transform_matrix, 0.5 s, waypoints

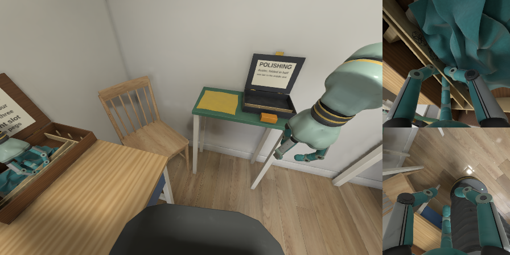R 389 -233 226, 17 0 -98, -98 0 -17, 40, tips 0 -28 147, 24 14 147, -24 14 147. L 350 660 35, -5 -27 -96, 17 95 -28, 11, tips 0 4 144, 10 -13 147, -17 -11 147. Base. Camera 108 12 551, 73 8 -68, 11 -99 0
right matrix: 0.002 -0.985 0.173 0.389 -1.000 -0.003 -0.003 -0.233 0.003 -0.173 -0.985 0.226; gripper: 0.040; thumb: 0.000 -0.028 0.147; index: 0.024 0.014 0.147; middle: -0.024 0.014 0.147
left matrix: -0.984 0.171 -0.048 0.350 0.178 0.946 -0.271 0.660 -0.001 -0.275 -0.961 0.035; gripper: 0.011; thumb: 0.000 0.004 0.144; index: 0.010 -0.013 0.147; middle: -0.017 -0.011 0.147
base: 0.000 0.000 0.000

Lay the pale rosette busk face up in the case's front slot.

right matrix: 0.003 -0.985 0.172 0.389 -1.000 -0.003 -0.002 -0.233 0.003 -0.172 -0.985 0.226; gripper: 0.041; thumb: 0.000 -0.029 0.147; index: 0.025 0.014 0.147; middle: -0.025 0.015 0.147
left matrix: -0.984 0.170 -0.048 0.347 0.176 0.946 -0.272 0.661 -0.001 -0.276 -0.961 0.043; gripper: 0.010; thumb: 0.000 -0.002 0.140; index: 0.012 -0.012 0.148; middle: -0.017 -0.009 0.147
